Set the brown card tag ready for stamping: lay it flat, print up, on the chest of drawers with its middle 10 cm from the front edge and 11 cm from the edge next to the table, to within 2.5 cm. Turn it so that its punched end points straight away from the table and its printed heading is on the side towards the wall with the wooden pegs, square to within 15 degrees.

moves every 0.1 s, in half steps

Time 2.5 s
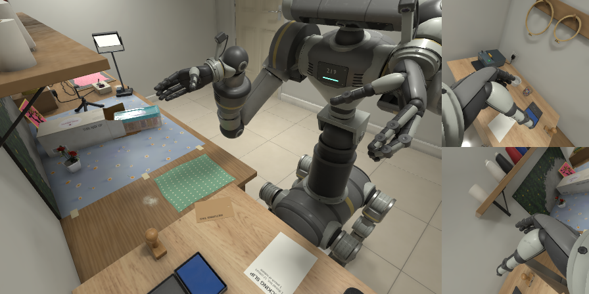C537 R470555385466509406408516535081t513490603i518589604m503590605r489590602l476588586e504622447 L547546323414550494480477595081t513510603i518411604m503411605r489410602l476412586e634558308

hold
Lt506497501i500497499m500499500
Lt531478501i501492497m500492499r500497499
Lt549452489i503479488m500481496r499489496l498496498
Lt543430472i504473481m500470487r497477487l495492494
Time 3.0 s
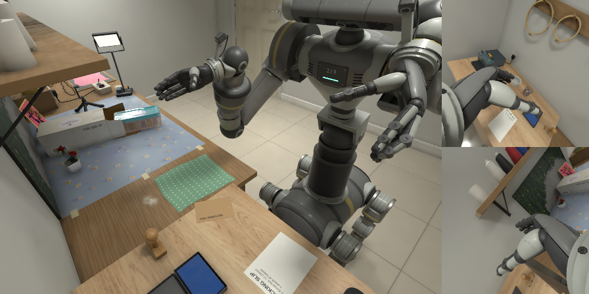C537 R470555385466509406408516535081t513490603i518589604m503590605r489590602l476588586e504622447 L547546323414550494480477595077t542492604i519403601m503402604r489406601l476412585e634558308

Lt510424460i504477481m500471483r496474483l492487488
Lt489446468i502486486m500484489l492488488
Lt482471483i501497497m500492493r499492493l495494493
Lt491492496i499501501r500497497
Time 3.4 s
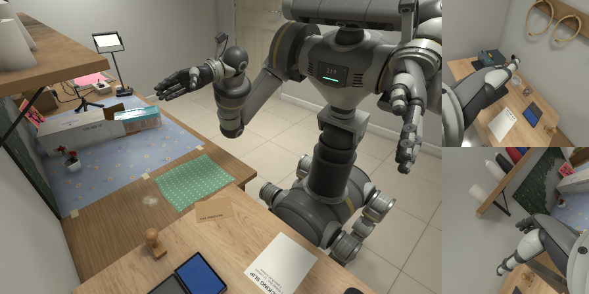C537 R470555385466509406408516535081t513490603i518589604m503590605r489590602l476588586e504622447 L547546323414550494480477595027t554418565i522381584m503375590r486381585l468401576e634558308

Lt495504504i494522517m500519512r500508507l499501501
Lt493517510i492550524m500560515r502542517l501519510
Lt485529509i494568518m501584487r504577500l508552505
Lt475537501i497554506m502566463r505574467l513563480
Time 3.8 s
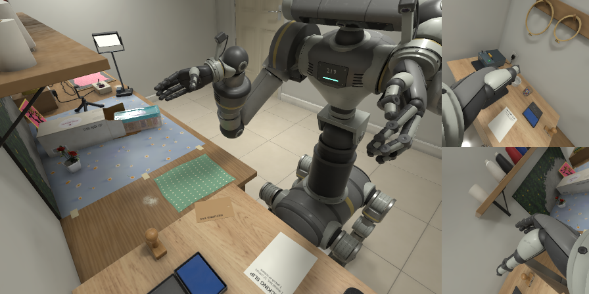C537 R470555385466509406408516535081t513490603i518589604m503590605r489590602l476588586e504622447 L547546323414550494480477595000t543430574i514426608m504432603r487423601l471423588e634558308

Lt476531495m502532463r505544455l510545463
Lt484520495i500508498m501507482
Lt492510497i500504499m500502494l503501485
Li501503499m500500496r500500497
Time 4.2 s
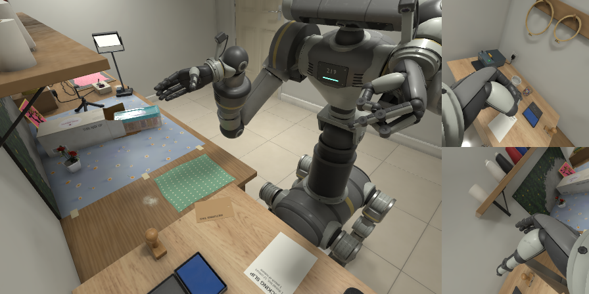C537 R470555385466509406408516535081t513490603i518589604m503590605r489590602l476588586e504622447 L547546323414550494480477595000t521461570i514457606m505463566r492467557l481468552e634558308

Rt506503501i500503499m500501500
Rt531522501i501508497m500508499r500503499 Lt498501498i500502499
Rt549548489i503521488m500521494r499511496l498504498 Li500501500
Rt543570472i504527481m500528489r497524487l495508494
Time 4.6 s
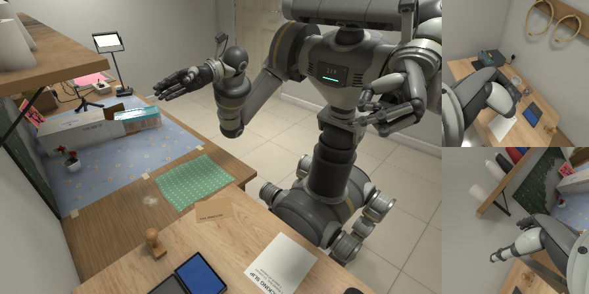C537 R470555385466509406408516535077t542508604i519597601m503598604r489594601l476588585e504622447 L547546323414550494480477595000t518463568i514460605m505463563r491466556l482468550e634558308

Rt510576460i504523481m500526486r496526483l492513488 Li500501500
Rt489554468i502514486m500519486l492512488 Li500501500
Rt482529483i501503497m500508493r499507493l495507493
Rt491508496i499499501m500501499
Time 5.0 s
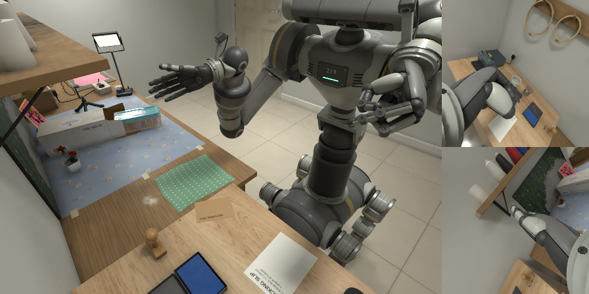C537 R470555385466509406408516535028t554582565i522619584m503626588r486619585l468600576e504622447 L547546323414550494480477595000t518463567i515461604m505463563r491466556l482468550e634558308

Rt496496504i494478517m500481512r500491508l499499501 Li500499500
Rt493483510i492450524m500437513r502456517l501480511
Rt485471509i494432518m501416483r505424498l509447506
Rt475463501i497446506m502435464r506427465l513437481
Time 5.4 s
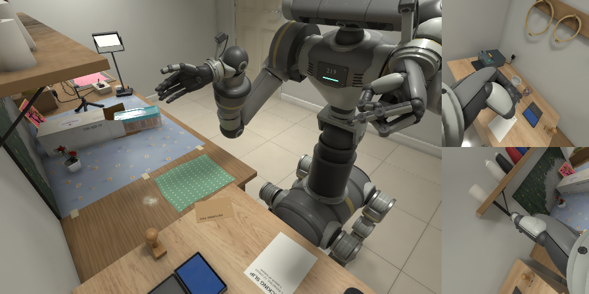C537 R470555385466509406408516535000t543570574i514574608m504566601r489575601l471577588e504622447 L547546323414550494480477595000t518463567i515462604m505463563r491466556l482468550e634558308

Rt476469495m502471465r503458456l510455464 Li500499500
Rt484480495m501494485l506484469
Ri500496499m500498494l503498487 Li500499500
Rt495497497i501497499m500499495r500500496l501500495 Li499497501
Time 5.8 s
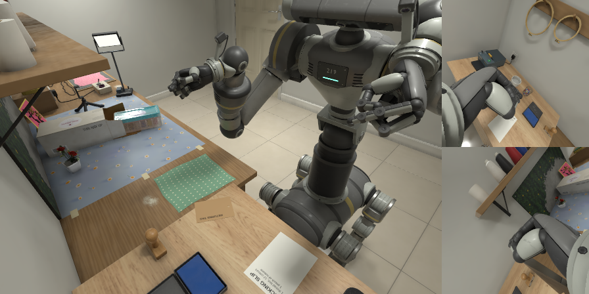C537 R470555385466509406408516535000t521539570i514544606m505537566r492533558l481532553e504622447 L547546323414550494480477595000t518463568i515463604m505463563r491466556l482468550e634558308

R501502498501498503500t497498498i501497499m500500496 L498506506505502498500
R499506497502496505500t499499499 L495516513512508496500
R500510496505494509500t499499499i500499500 L490532526524514492500
R500516489508490512500 L485548539537520487500
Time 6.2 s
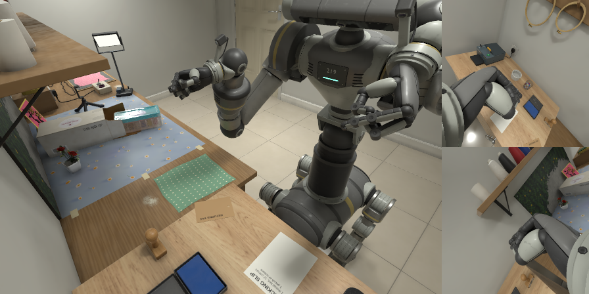C537 R470556385468510406406511533000t518538568i515541605m505537563r492534555l481532550e505623449 L546550327415553504484468593000t518463567i515461604m505463563r491466556l482468550e634560308

R501520487509488514500 L484554547546524486500
R500520489509488516500 L486552552551522486500
R501520487511488517500 L491548555553520486500
R501522487511488517500 L491544557553518486500
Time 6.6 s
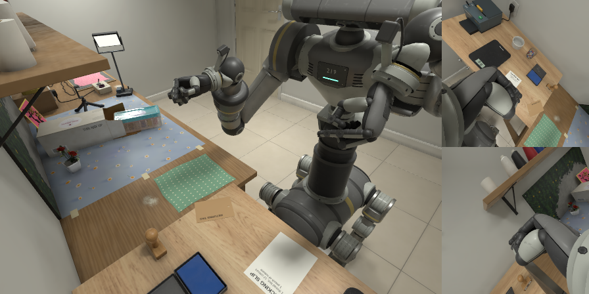C537 R471560382475514404403498525000t518537568i515540605m505537562r492533555l481532550e505625457 L543561339424554538494437577000t518463567i515461604m505463563r491466556l482468550e632565308

R501522487511486517500 L493540555553516484500
R500522489511486517500 L494534554555514485500
R502522490511488517500 L495528552555510487500
R503522488509488516500 L497526552555508485500
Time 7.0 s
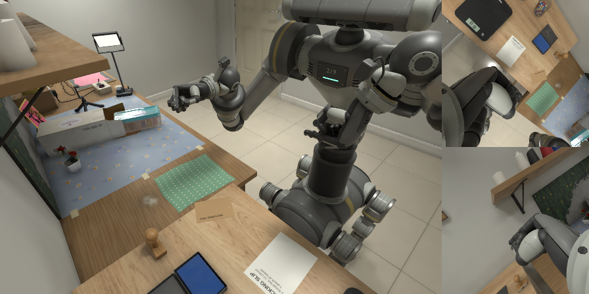C537 R471565379483519403402484514000t518537568i515540605m505537562r492533555l481532550e506625466 L542569352435540564492412546000t518463567i515461604m505463563r491466556l482468550e630571308

R503522488509486514500e495492541 L495522550555506485500
R502524490511486515500e492490542 L494518547553504484500
R502524490511488517500e494492536 L496512543554502483500
R503524488511488517500 L495510541555500481500
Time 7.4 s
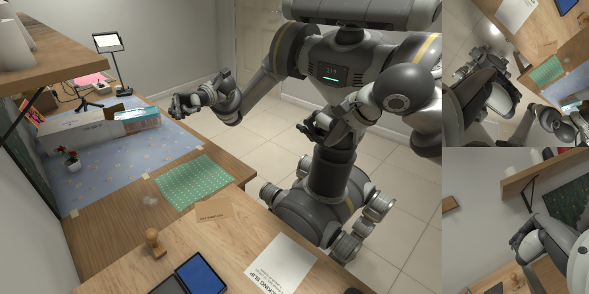C537 R472571377490524404404471503000t518537568i515540605m505537562r492533555l481532550e505624474 L541572363440517578481402507000t518463567i515461604m505463563r491466556l482468550e628579310

R503522488509488516500 L492506536555498481500e495530507
R502524490509488516500 L491504535553496480500
R504526491511488517500 L488502530553494480500
R504526491511486517500 L487502527551492479500
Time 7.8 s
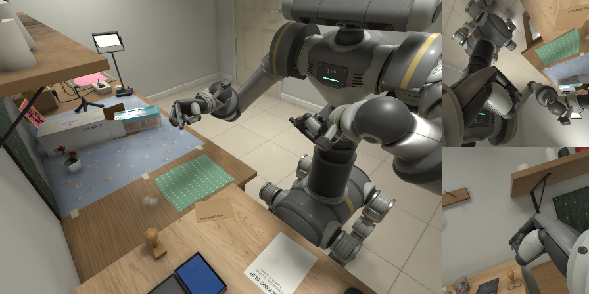C537 R473576375495530405409459492000t518537568i515540605m505537562r492533555l481532550e503622480 L539572371439494579467412467000t518463567i515461604m505463563r491466556l482468550e627586311

R504526491511486515500 L485502522552492477500
R504524491509488514500 L482500519551490475500
R502524490509488516500 L479500515551488475500
R502526490511488517500 L478502513549488474500
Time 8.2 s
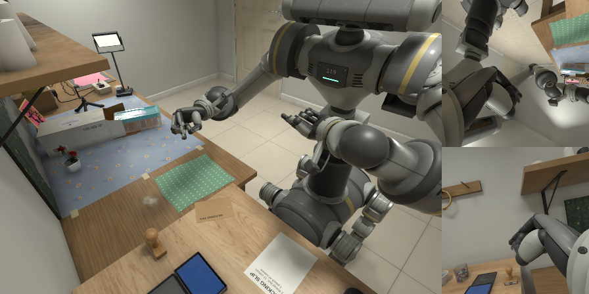C537 R474582372500537407416450480000t518537568i515540605m505537562r492533555l481532550e501618486 L535571374430477568457438434000t518463567i515461604m505463563r491466556l482468550e626594315

R504526491511488515500 L477504508549488474500
R504526491509488514500 L476504506547486473500
R503526493509488516500 L473506502548486471500
R503528493509488516500 L470508501548486471500
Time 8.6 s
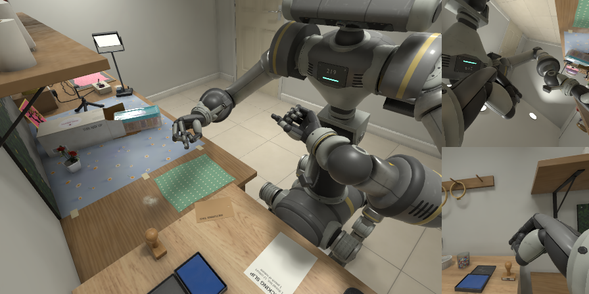C537 R475588371503544410425442469000t518537568i515540605m505537562r492533555l481532550e499614489 L529572375418471550456476414000t518463567i515461604m505463563r491466556l482468550e626602318

R503528493511488517500 L468512498547484469500
R503528493511488515500 L470514495545484468500
R505526493509488514500 L469518492544484470500
R503528493509488514500 L467522491545482468500
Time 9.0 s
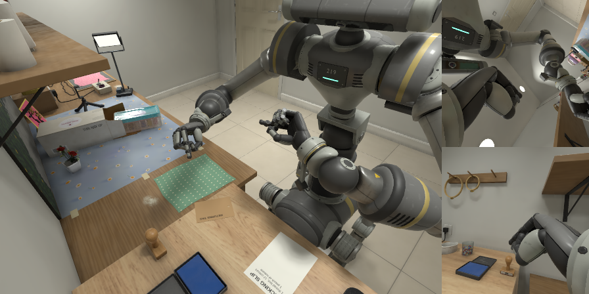C537 R475594369506551414436436458000t518537568i515540605m505537562r492533555l481532550e496610492 L522575374407477530466517408000t518463567i515461604m505463563r491466556l482468550e627608323

R503528493511486517500 L466524489545482468500
R503528493511488517500 L468526489543482467500
R505530493509488514500 L466532487543480467500
R503530493509488514500 L467534485543478467500
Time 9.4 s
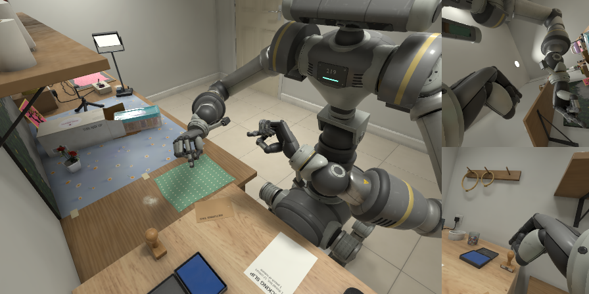C537 R476600368506557418447433449000t518537568i515540605m505537562r492533555l481532550e492604493 L515581371401492514484549414000t518463567i515461604m505463563r491466556l482468550e627614327

R502530494511488517500 L469538486541478467500
R502530494511488517500 L471542486540478469500
R504530495509486514500 L472546485540478469500
R502532494509486514500 L472548483540476469500
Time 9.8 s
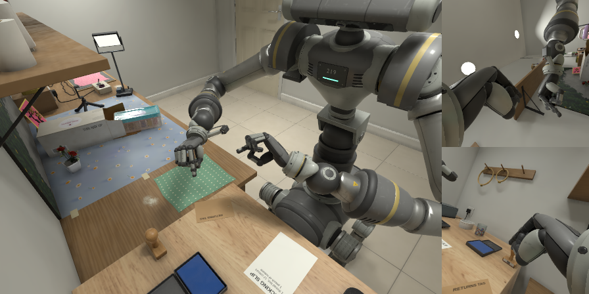C537 R477608366507565424462431438000t518537568i515540605m505537562r492533555l481532550e489599492 L507592367402518497516576437000t518463567i515461604m505463563r491466556l482468550e626618331

R502530494511488517500 L474550483540474469500
R502530494511488517500 L478554485540472469500
R501532496511488515500 L482556485538470468500
R501534496511488515500 L485560483537470467500
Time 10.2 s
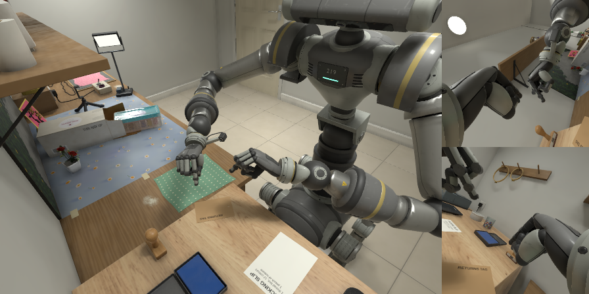C537 R477615365505571430477433430000t518537568i515540605m505537562r492533555l481532550e485593490 L502605363411543487545584469000t518463567i515461604m505463563r491466556l482468550e624625339

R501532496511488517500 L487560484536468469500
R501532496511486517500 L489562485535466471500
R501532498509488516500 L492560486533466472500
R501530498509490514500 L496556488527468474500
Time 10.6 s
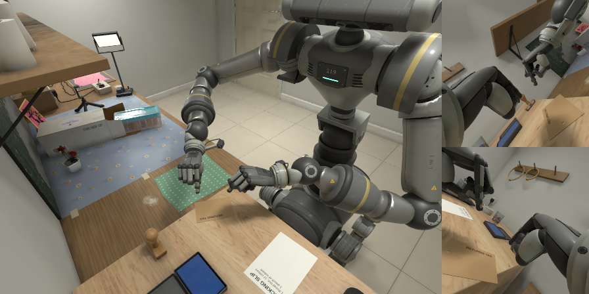C537 R477621365502576435491436424000t518537568i515540605m505537562r492533555l481532550e482587487 L501617360425564482565576500000t518463567i515461604m505463563r491466556l482468550e620633350

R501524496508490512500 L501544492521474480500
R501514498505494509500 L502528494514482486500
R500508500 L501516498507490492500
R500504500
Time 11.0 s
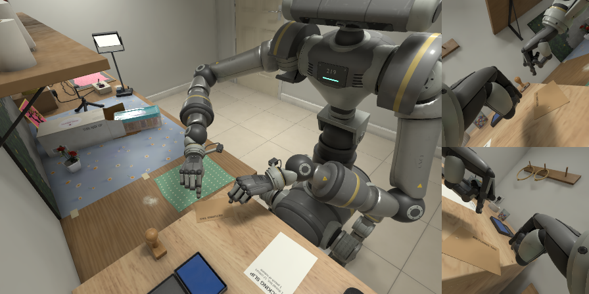C537 R478626365500579439500439421000t518537568i515540605m505537562r492533555l481532550e480585485 L501626358438576481572565523000t518463567i515461604m505463563r491466556l482468550e618637358

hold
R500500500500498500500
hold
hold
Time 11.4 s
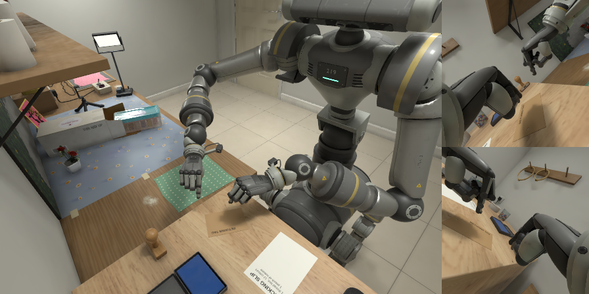C537 R477626364500579439501439421000t518537568i515540605m505537562r492533555l481532550e480584484 L501626358438576480572565523000t518463567i515461604m505463563r491466556l482468550e618637358

R503500497 L501500498
R508502480 L506502490500498500500
R515504461 L514504482
R519506445 L520506476500498500500
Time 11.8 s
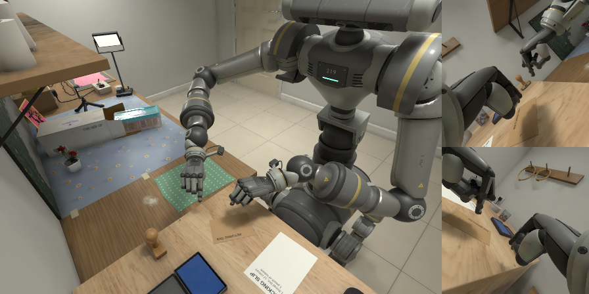C537 R479627360500579439501439421000t518537568i515540605m505537562r492533555l481532550e480586481 L503627356438576480572565523000t518463567i515461604m505463563r491466556l482468550e619637358

R522510438 L523508475500498500500
R525514437 L524514473500496500500
R524520439500502500500 L522520472
R520532443 L520532476500496500500
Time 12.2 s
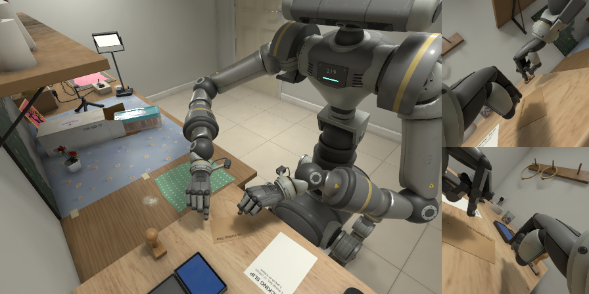C537 R484630347500579439500439421000t518537568i515540605m505537562r492533555l481532550e481593468 L508630350439576478572565525000t518463567i515461604m505463563r491466556l482468550e626636356

R516542453 L516540481500494500500
R511540472 L509538488e517502511
R504532489 L504532495
R501524496 L503524499
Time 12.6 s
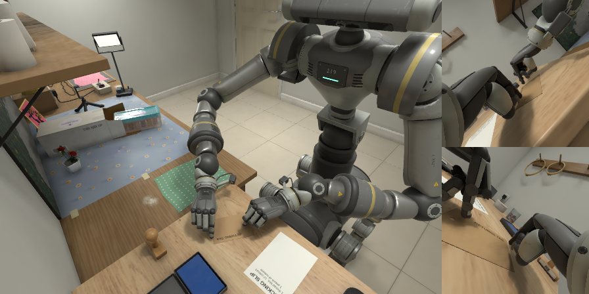C537 R487638340500579439500439421000t518537568i515540605m505537562r492533555l481532550e484600461 L510637347439576477571565527000t518463567i515461604m505463563r491466556l482468550e630636358

R501518498 L500518500
R500514500
hold
hold
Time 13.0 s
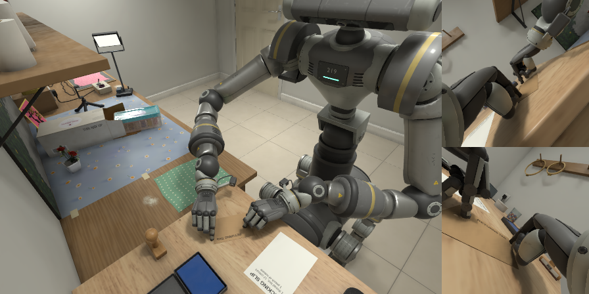C537 R487639340500579438500438421000t518537568i514541605m505537562r492533555l481532550e485601461 L510639347439576477571565527000t518463567i514459605m505463563r491466556l482468550e631636359

R500494500 L499492497
R503478497i500498499 L501474496
R510464487 L506462490501498498500
R516462481 L515464482500496500500
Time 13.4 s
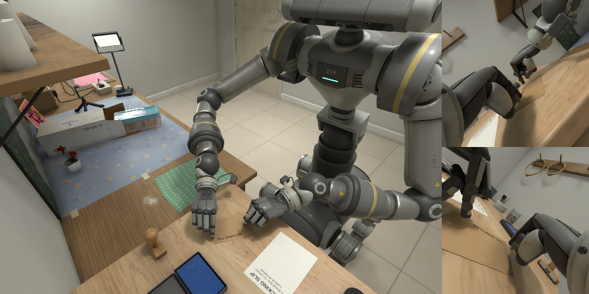C537 R487636339500579439500439421000t518537568i515539604m505537562r492533555l481532550e484599460 L510636346440576477571565527000t518463567i515460604m505463563r491466556l482468550e630636357

R517490479 L516492481500496500500
R514520482i500499500 L514522482
R508530490 L506530490500498500500
R503526497i500500501 L503526497
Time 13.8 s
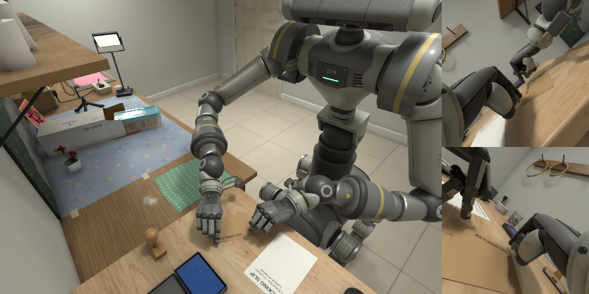C537 R491637335500579439500439421000t518537568i515539604m505537562r492533555l481532550e485601457 L514636342441577475571564529000t518463567i515461604m505463563r491466556l482468550e633635357

R500518500 L500520500
R500514500 L500514500
R500510500i500501500 L500508500
R500508500500502500500 L500508500
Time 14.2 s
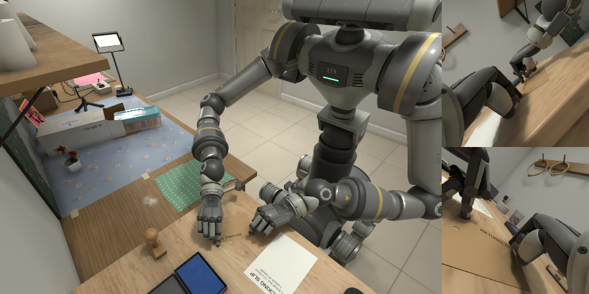C537 R491639335500579439500439421000t518537568i515540604m505537562r492533555l481532550e487603456 L514639342440576475570565529000t518463567i514460605m505463563r491466556l482468550e634636359

R498508499i500502501
hold
Ri499502501
R497510503 L497506497501504498500
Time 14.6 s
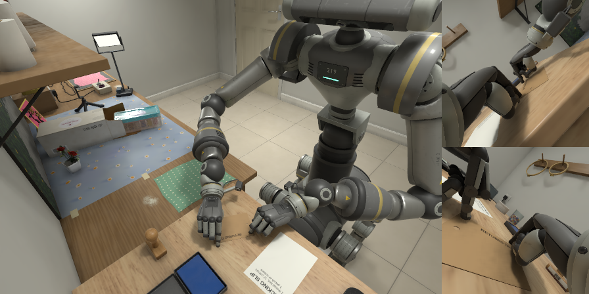C537 R491639335499579438499438421000t518537568i515541605m505537562r492533555l481532550e487604457 L514639343440576475570565529000t518463567i514459605m505463563r491466556l482468550e634636359

R493512506500504500500 L496506494501508498500
R486512514502510501500e507512516 L493508491500516500500
R480512522502514501500e508516524 L489508489500524500500
R478510530503516499500i501495499e515524534 L484508485501532498500
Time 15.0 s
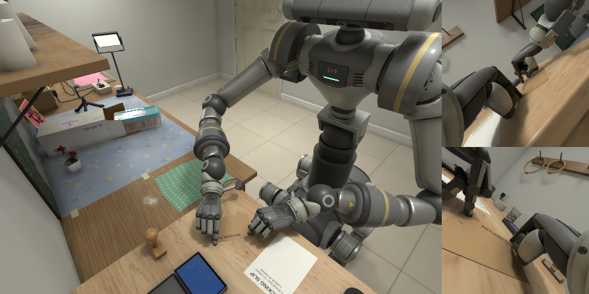C537 R489639338496579438495438422000t518537568i513546606m505537562r492533555l481532550e488606460 L513639341437576482573565521000t518463567i514460605m505463563r491466556l482468550e635631350

R480508535503518499500e520530538 L482506486501536498500
R482508536502518501500i501491497 L482506486500536500500
R485508537502520501500i500494498 L481506488500538500500
R489508539503520499500i501493498 L478506489501538498500
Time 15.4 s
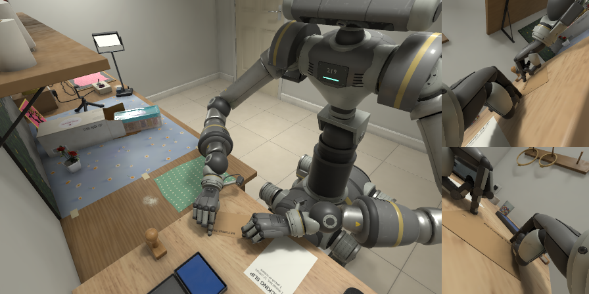C537 R485639345488579440485438423000t518537568i514544606m505537562r492533555l481532550e493612468 L509639340434575500575566500000t518463567i514459605m505463563r491466556l482468550e632617331

R493510540503520499500i501494498 L478508489501536498500
R497510540503518499500i501493498 L480508492501536498500
R501510537503518499500i501492497 L483506493501534498500
R500510528502514501500 L488506493501524498500
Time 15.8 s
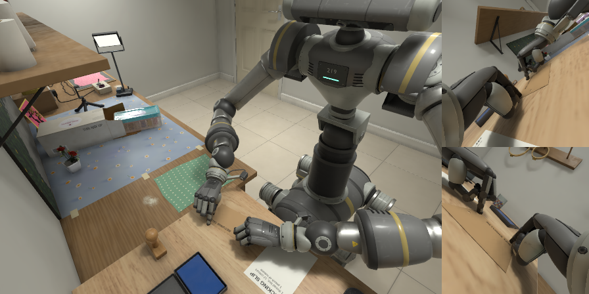C537 R485639353481579442474439425000t518537568i514544606m505537562r492533555l481532550e498618474 L504639339436575517573566481000t518463567i514459605m505463563r491466556l482468550e622597316

R502510518502508501500i502490497 L491506494501516498500
R501508509503504499500i502488496
Ri502487495
Ri501489496 L500506500498500499500
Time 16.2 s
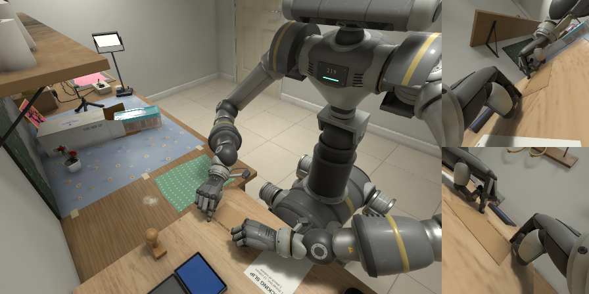C537 R485639355478579443471439426000t518537568i514543606m505537562r492533555l481532550e500619476 L504639339438575522571566476000t518463567i514459605m505463563r491466556l482468550e618591313

Ri502488496
hold
Ri502488495
R501498503 L498494499
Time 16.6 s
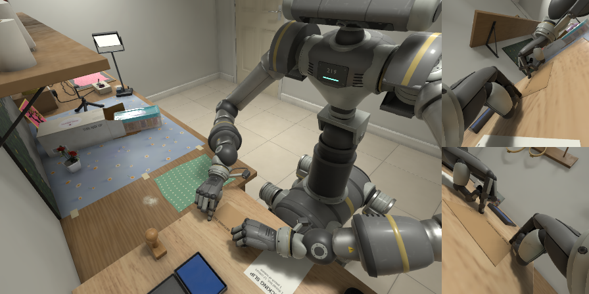C537 R485639355478579443471439426000t518537568i514540604m505537562r492533555l481532550e500619476 L504639339438575521571566475000t518463567i514459605m505463563r491466556l482468550e618592313

R500484504 L499478497
R497456507 L502450494
R495428513i500501500 L506426491
R489420532i499505502e465450529 L510422474
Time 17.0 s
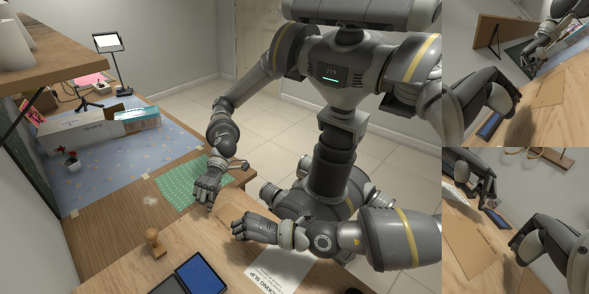C537 R484630356478580444471440426000t517536568i515535603m505537562r492533555l481532550e496615477 L504629337438576521571565475000t518463567i515461604m505463563r491466556l482468550e619584311

R484430552e468444550 L514432458
R476444566e476442566 L519444445
R475456570i500502501e485442571 L523456442
R481470559 L517470451
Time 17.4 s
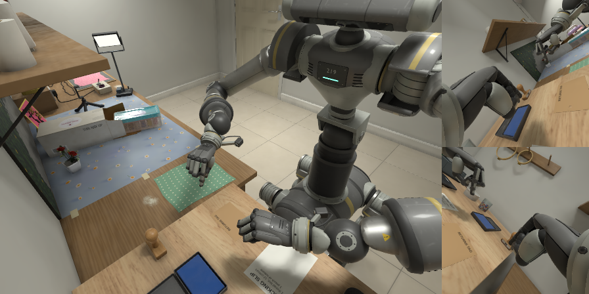C537 R480617370478580444471440425000t518537568i515540604m505537562r492533555l481532550e490602491 L508616326438576521572565475000t518463567i515461604m505463563r491466556l482468550e623570308

R487482540 L511482466
R492494520 L505494483
hold
hold
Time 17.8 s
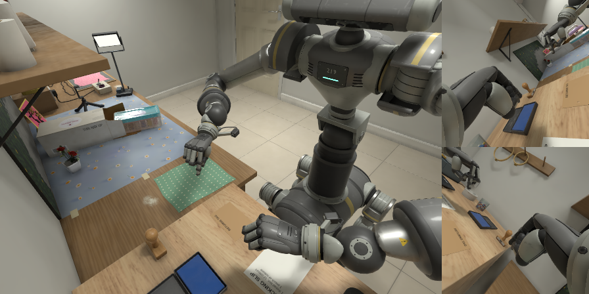C537 R478614375479580444471440425000t518537568i515540605m505537562r492533555l481532550e490598496 L509613322438576521572565475000t518463567i515461604m505463563r491466556l482468550e624567307

L500502500
hold
hold
hold
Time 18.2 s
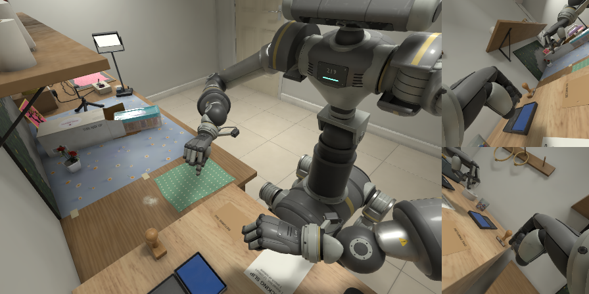C537 R478614375479580444471440425000t518537568i515540605m505537562r492533555l481532550e490598496 L509613322438576521572565475000t518463567i515461604m505463563r491466556l482468550e624567307

L500502500
hold
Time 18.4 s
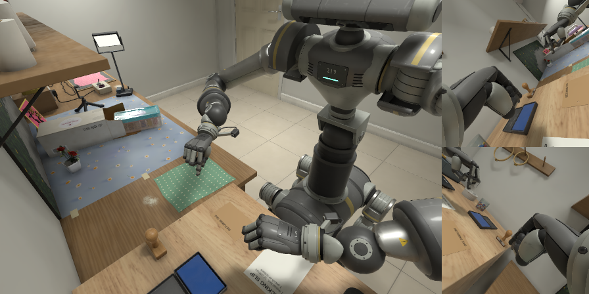C537 R478614375479580444471440425000t518537568i515540605m505537562r492533555l481532550e490598496 L509613322438576521572565475000t518463567i515461604m505463563r491466556l482468550e624567307

hold
hold
hold
hold
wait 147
done
